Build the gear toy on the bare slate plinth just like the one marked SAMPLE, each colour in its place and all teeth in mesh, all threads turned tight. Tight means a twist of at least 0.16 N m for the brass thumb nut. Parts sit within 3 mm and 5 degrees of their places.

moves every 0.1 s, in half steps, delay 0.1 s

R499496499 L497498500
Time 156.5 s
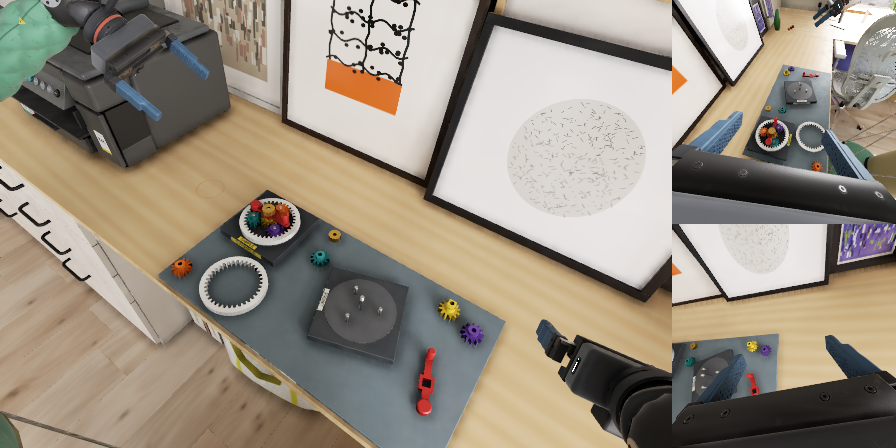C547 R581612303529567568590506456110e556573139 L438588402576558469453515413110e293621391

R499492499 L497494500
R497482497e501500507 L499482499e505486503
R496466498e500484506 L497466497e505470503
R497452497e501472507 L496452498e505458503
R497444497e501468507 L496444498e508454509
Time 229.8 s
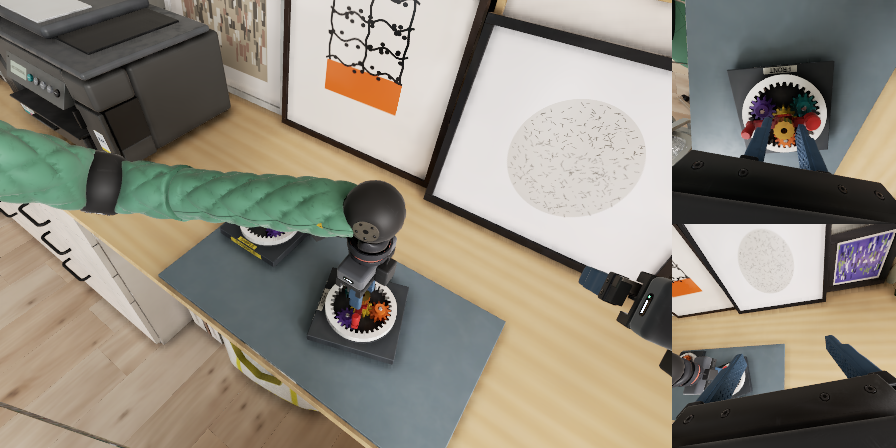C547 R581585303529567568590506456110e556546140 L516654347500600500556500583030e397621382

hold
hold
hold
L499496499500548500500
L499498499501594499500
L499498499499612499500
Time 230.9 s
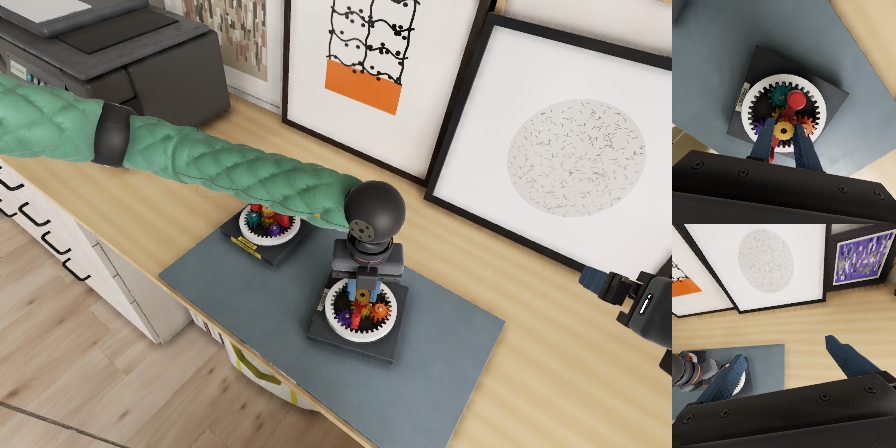C547 R581585303529567568590506456110e556545139 L516654347500600500598500483026e401604399

L496496498500616500500
L496496498500616500500
L496496498500614500500
L494496500500614500500
L494496500500614500500
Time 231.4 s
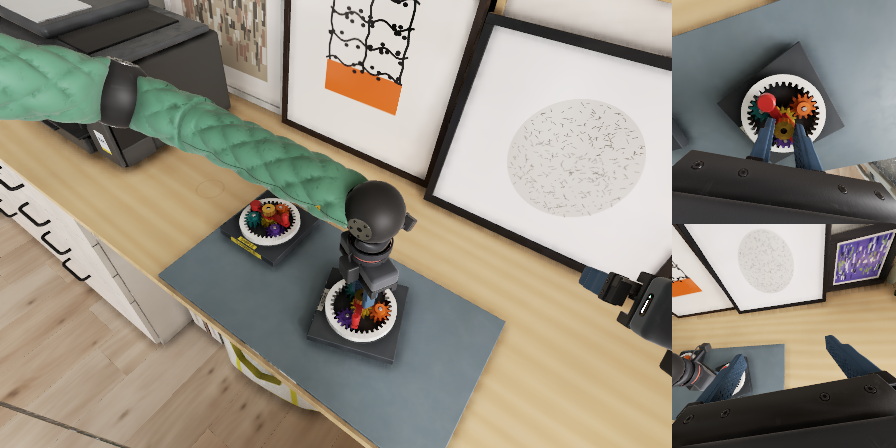C547 R581585303529567568590506456110e556545139 L516654347500600500535500406026e406589408

L494496500501616501500
L494496500501614501500
L494496500500616500500
L494496503500614500500
L494496503503616500500
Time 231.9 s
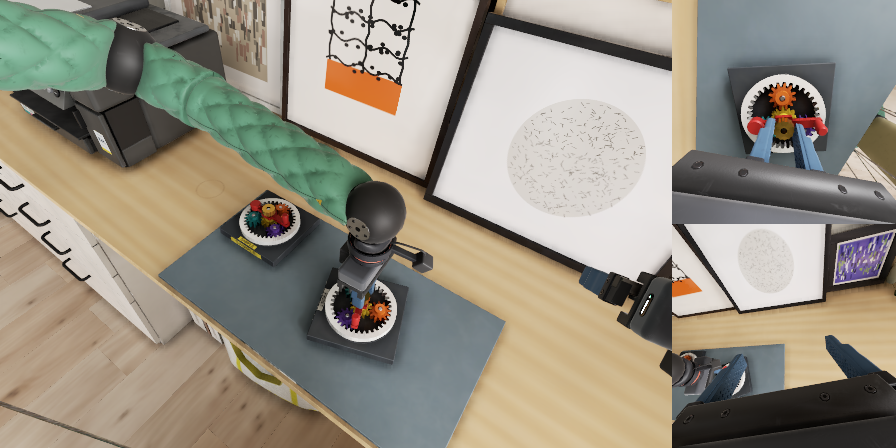C547 R581585303529567568590506456110e556545139 L516654346501600499430500429026e412573414

L494496503503614500500
L496496501501616501500
L496496501501616501500
L497496503501614499500
L497496503500614500500
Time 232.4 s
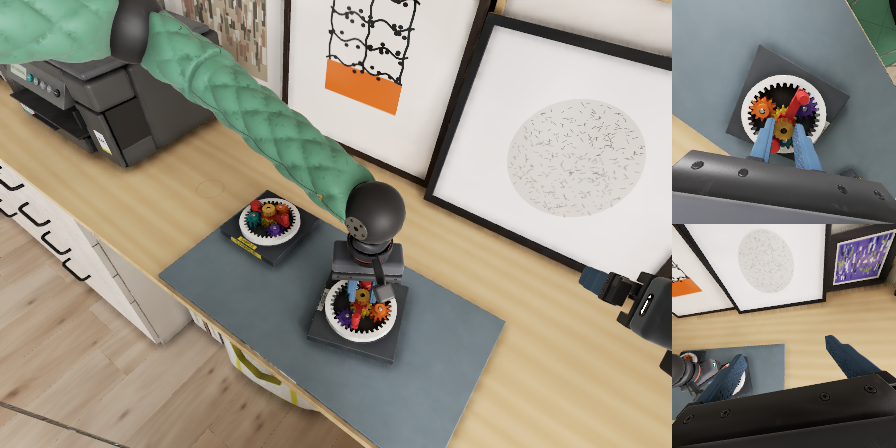C547 R581585303529567568590506456110e556545139 L516654346500600500401500514026e416563416

L497496503503614500500
L497496503503616500500
L497496503503618500500
L499496501500614500500
L499496501500606500510
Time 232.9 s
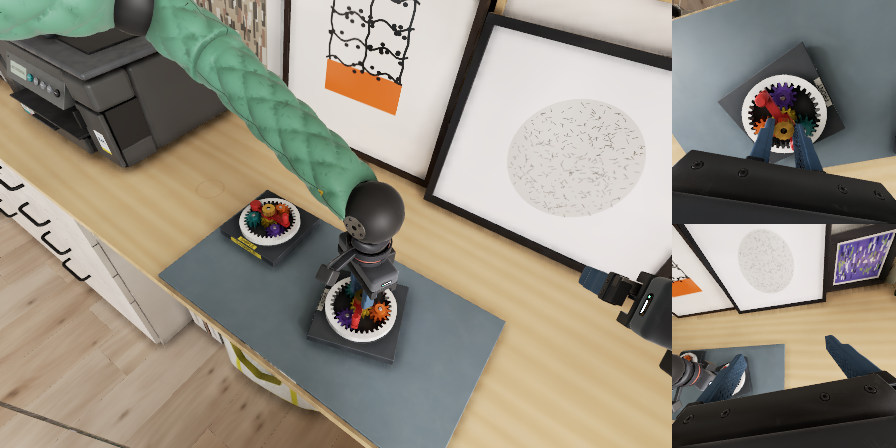C547 R581585303529567568590506456110e556545139 L516654347500600500463500593026e421552417

L499496501501568499508
L499496501501526499500
hold
L497496500500492500500
L497496500500454500500e505514493
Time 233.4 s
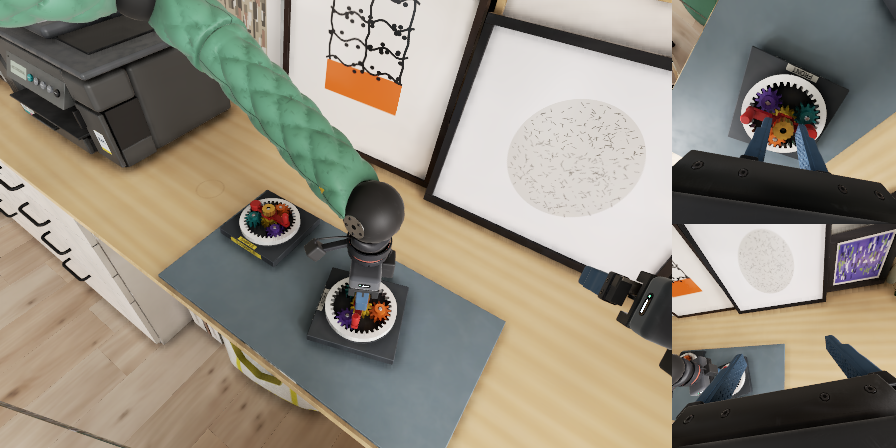C547 R581585303529567568590506456110e556545139 L516654347500600500513500599034e424548417

L497496500500412500500
L499498499500388500500
L496500498500386500500
L497498500500384500500
L497498500500384500500
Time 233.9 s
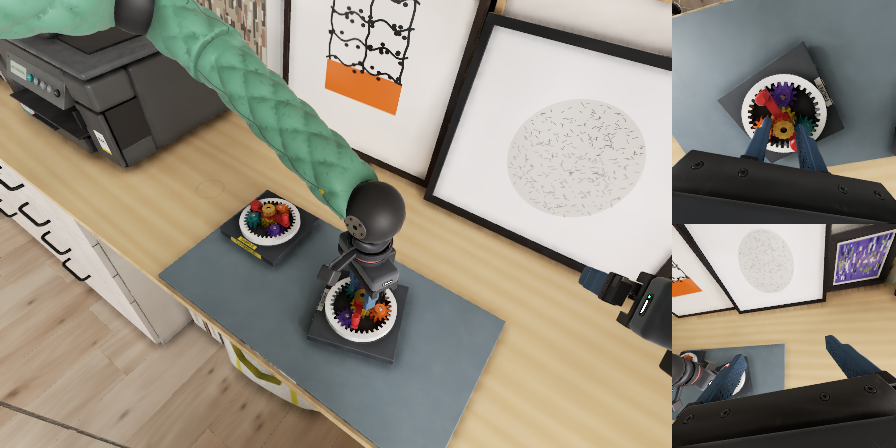C547 R581585303529567568590506456110e556545139 L516654347500600500435500576034e420556417

L497498500500386500500
L497498500501386499500
L497498500501384499500
L499496499500386500500
L499498499499386499500
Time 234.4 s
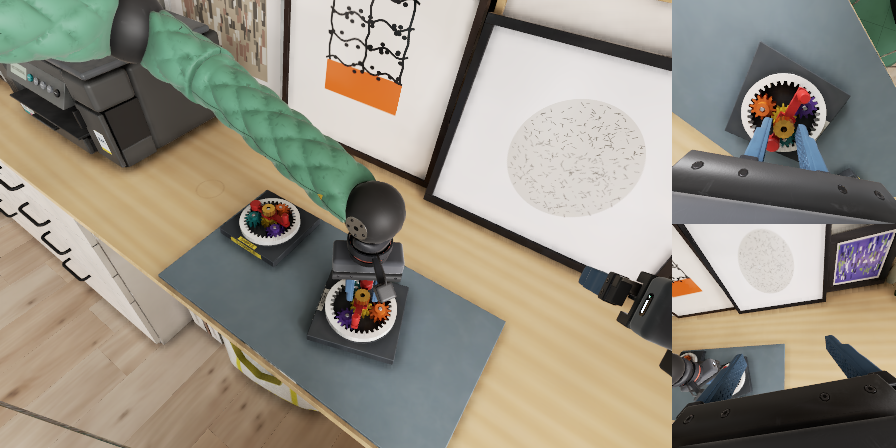C547 R581585303529567568590506456110e556545139 L516654347500600500402500482034e414568415

L497498500501386499500
L496498498501384499500
L497496500500386500500
L497498500500386500500
L497498500500382500500
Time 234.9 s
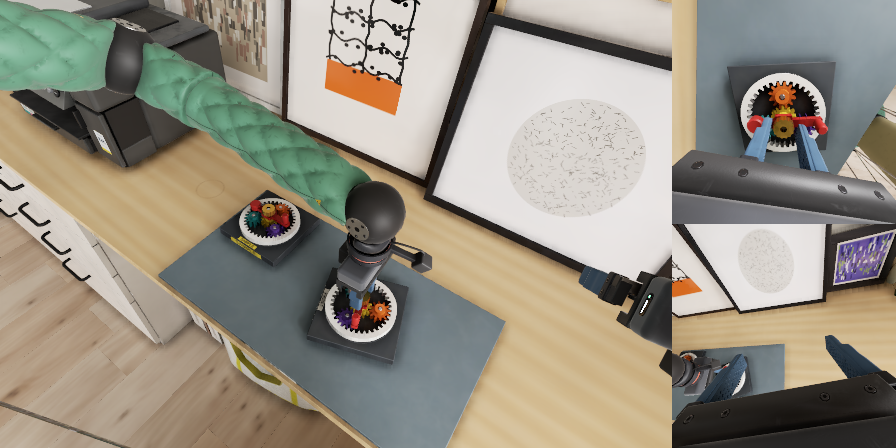C547 R581585303529567568590506456110e556545139 L516654347500600500455500411034e410578412

L497498500501384499500
L497498500501388499500e490548474
L497498500501386499500
L497498500500384500500
L497498500500386500500
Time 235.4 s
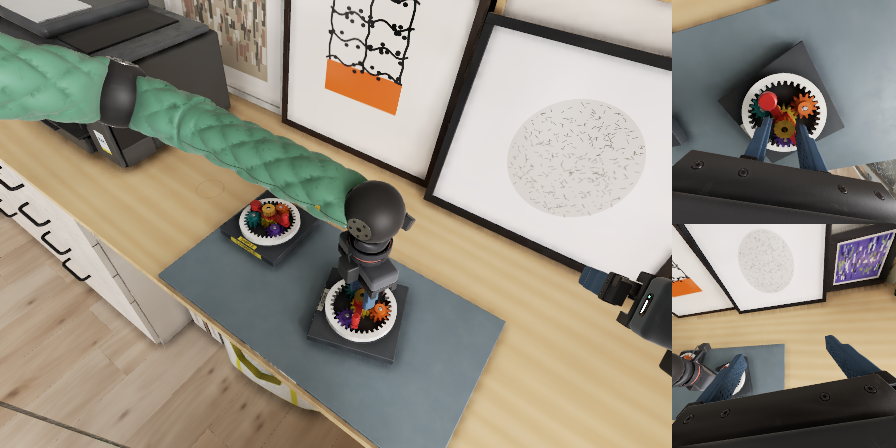C547 R581585303529567568590506456110e556545139 L516654347500600500564500423034e403594405

L499498499500386500500
L497498497500384500500
L497498500501384499500
L497498500501384499500
L497498500500386500500
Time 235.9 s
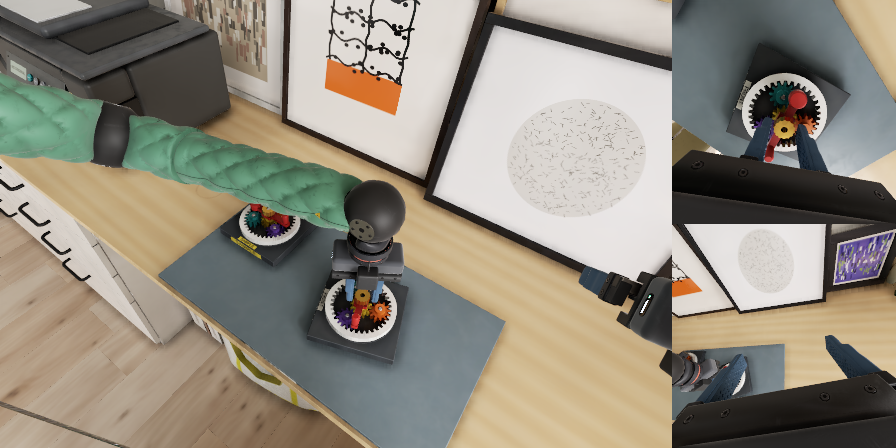C547 R581585303529567568590506456110e556545139 L516654347500600500599500516034e399610394

L497498500500386500500
L497498500500394500500
L497498500500434500500
L499498499501474499500
L499498501503496500500
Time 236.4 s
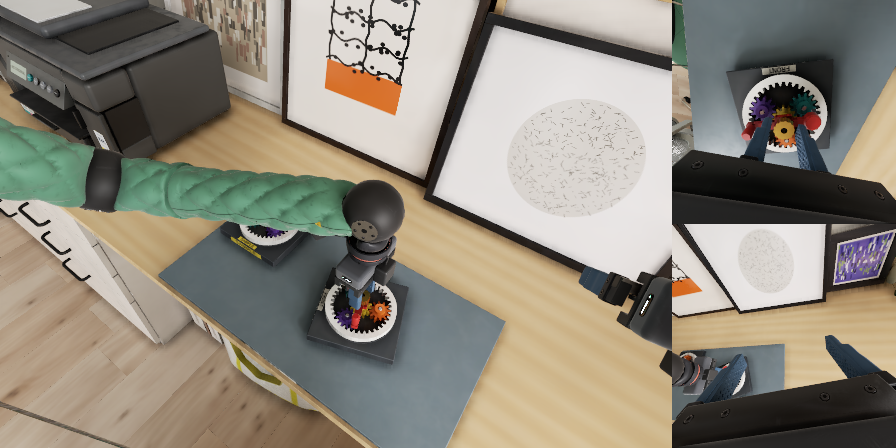C547 R581585303529567568590506456110e556546139 L516654347500600499557501582034e396620383

L497498500501500501483
hold
hold
hold
hold
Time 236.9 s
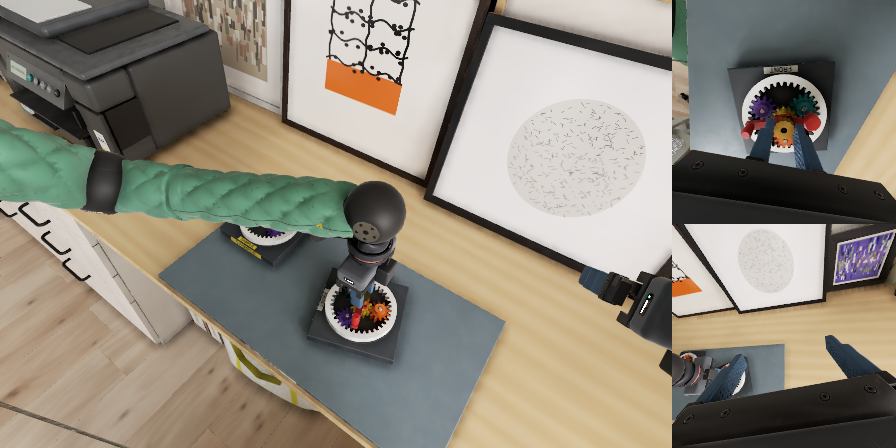C547 R581585303529567568590506456110e556546139 L516654347500600500555500583026e397620383

hold
L497498500499546499500
L497498500499594499500
L497498500500616500500
L497498500503616500500
L497496500501616499500
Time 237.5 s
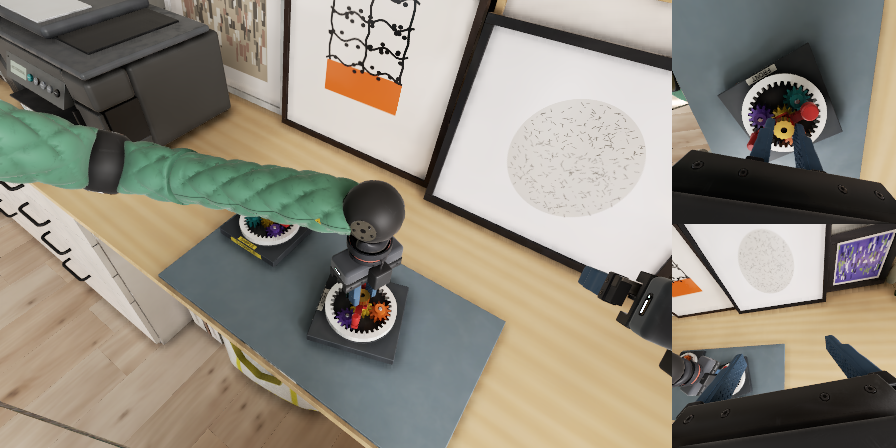C547 R581585303529567568590506456110e556546140 L516654347500600500589500545026e398613391

L497496500500614500500
L497496500501616501500
L497496500501618499500
L497496500501616499500
L496496501500616500500
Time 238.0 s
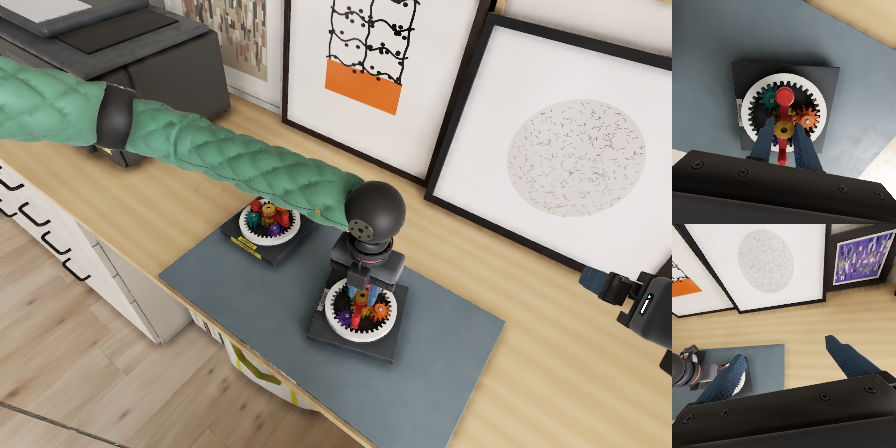C547 R581585303529567568590506456110e556545139 L516654347500600500584500446026e402597403

L496496501501616501500
L496496501503616500500
L497496500501616499500
L496496501500616500500
L496496501500614500500
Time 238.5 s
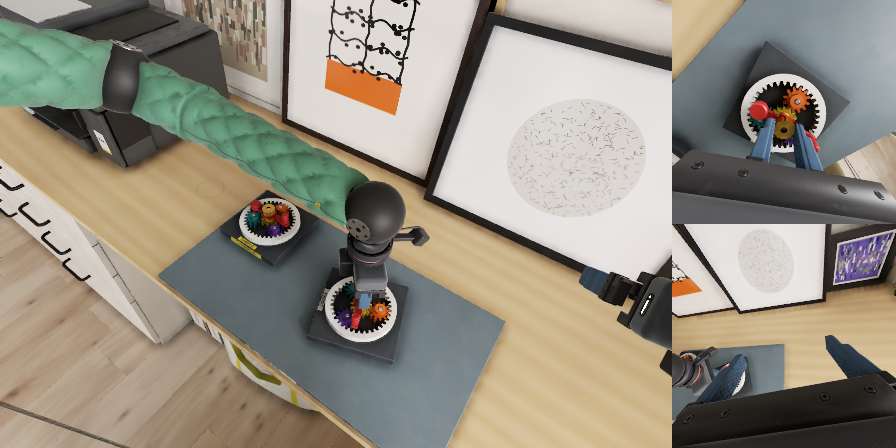C547 R581585303529567568590506456110e556545139 L516654347500600500485500401026e409580412

L496496501501614499500
L496496501503616500500
L496496501501616501500
L496496501501616501500
L496496501500614500500
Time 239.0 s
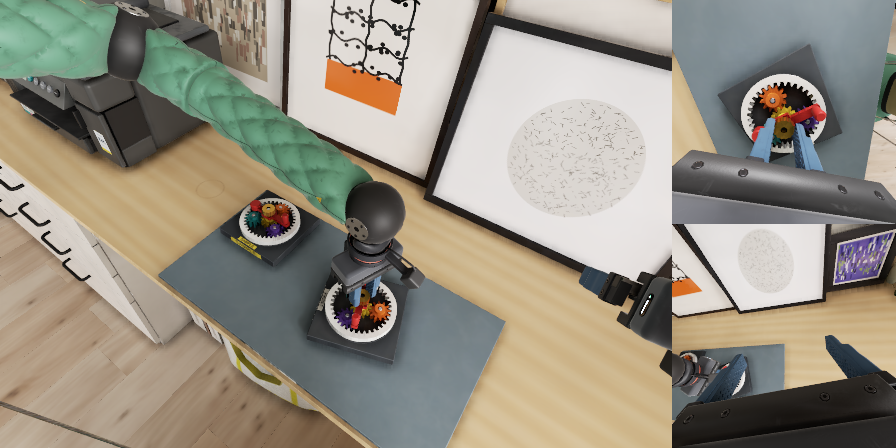C547 R581585303529567568590506456110e556545139 L516654347500600500407500463026e414568415

L496496501500618500500
L496496501503616500500
L496496501503614500500
L496496501500614500500
L496496501500614500500e533456498
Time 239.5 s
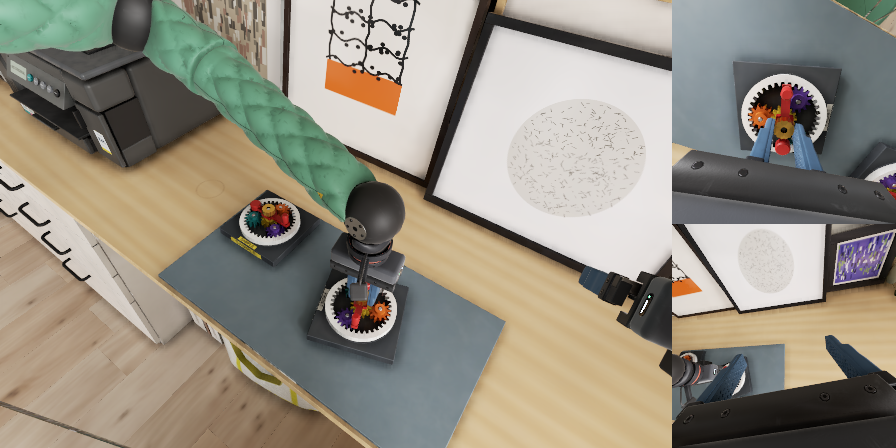C547 R581585303529567568590506456110e556545139 L516654347500600500421501562026e419556417

L496496501503614500500
L496496501503614500500
L497496500501608501510
L496496501501568501508
L496496501501526499500
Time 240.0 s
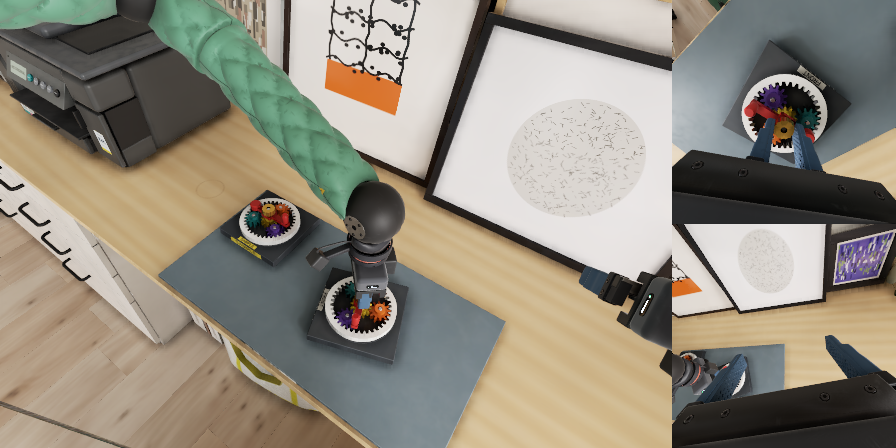C547 R581585303529567568590506456110e556545139 L516654347500600500501500600026e424547417

hold
L497498500500492500500
L499498499500454500500
L499498499500412500500
L497498500500388500500
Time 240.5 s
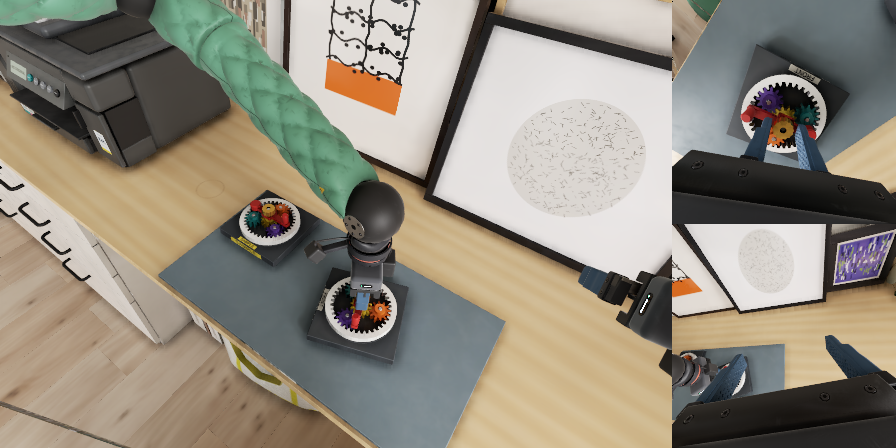C547 R581585303529567568590506456110e556545139 L516654347500600500491500600034e423549417

L497498500500386500500
L497496500500384500500
L497496500500386500500
L497498500500386500500
L499498499499384499500
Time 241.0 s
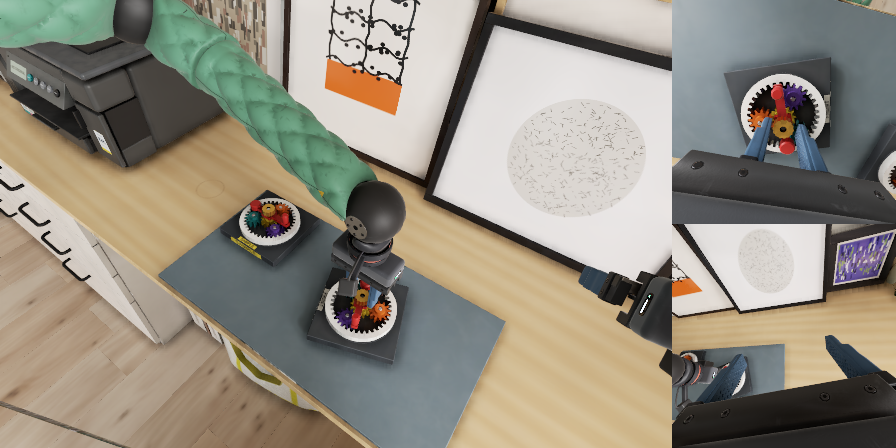C547 R581585303529567568590506456110e556545139 L516654347500600500415500553034e419558417

L497498500501386499500
L497498500501386499500
L496498498500386500500
L497498500500386500500
L499498499501386499500
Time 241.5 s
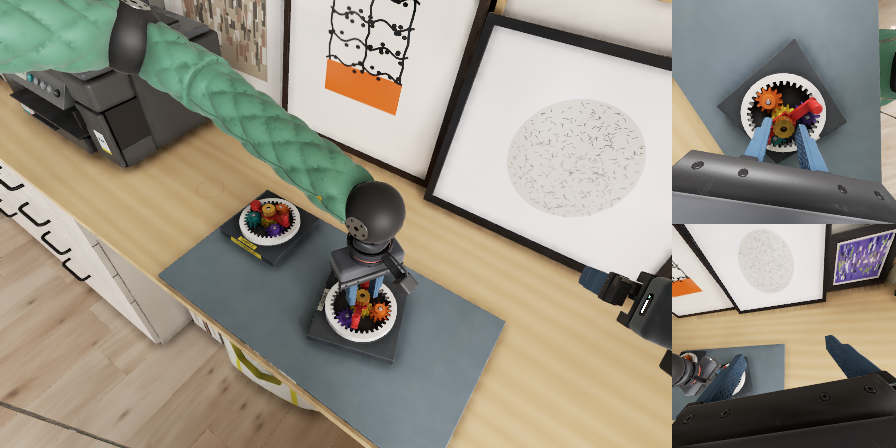C547 R581585303529567568590506456110e556545139 L516654347500600500412500452034e413570415

L499498499501386499500
L497496500500388500500e488544481
L497498500499384499500
L497496500501384499500
L496498501500386500500
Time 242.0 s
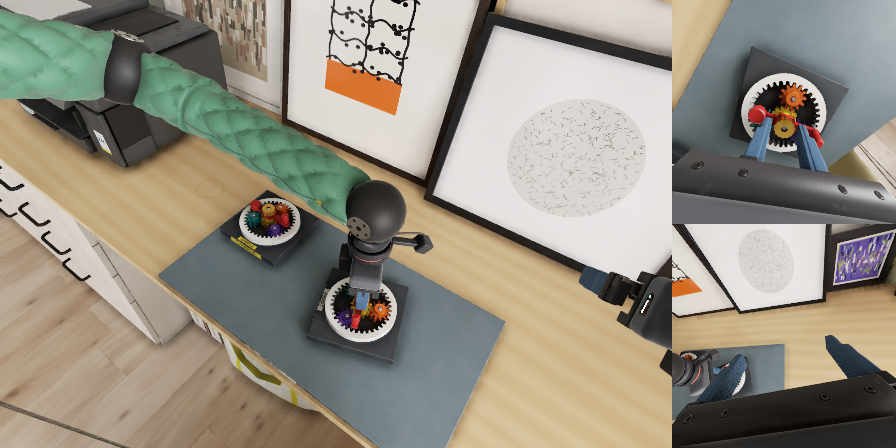C547 R581585303529567568590506456110e556545139 L516654347500600500496500400034e408582411

L497498500500384500500
L497500500500384500500
L499498499501386499500
L499496499501386499500
L499496499500386500500
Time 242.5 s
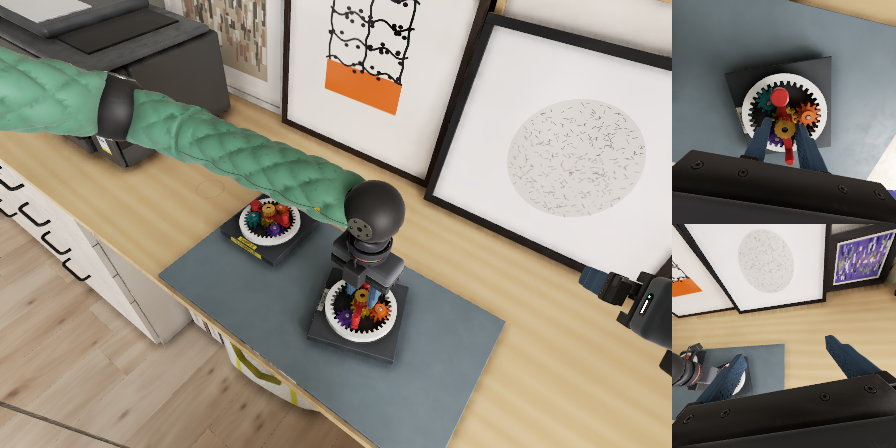C547 R581585303529567568590506456110e556545139 L516654347500600500590500456034e402600401

L497498500500388500500
L497498500500388500500
L497498500500384500500
L497498500500386500500
L496498498500394500500
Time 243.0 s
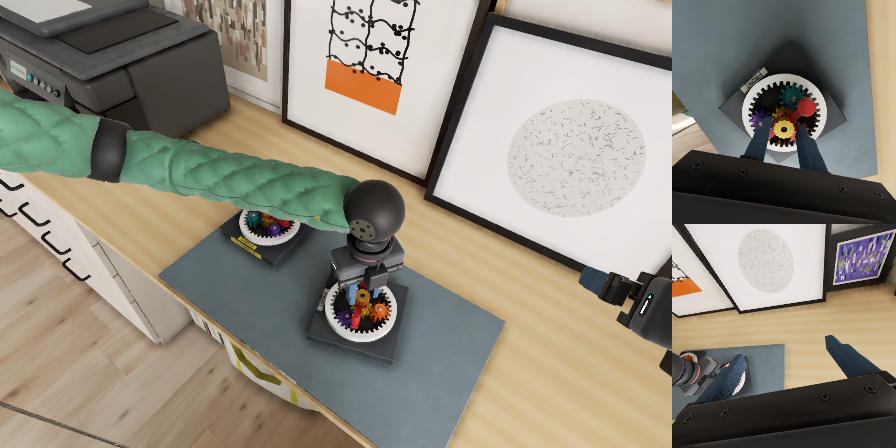C547 R581585303529567568590506456110e556545139 L516654347500600499584500554034e397615389

L497498500501430501500
hold
L499498501501496499500
L497498500501500499483
hold
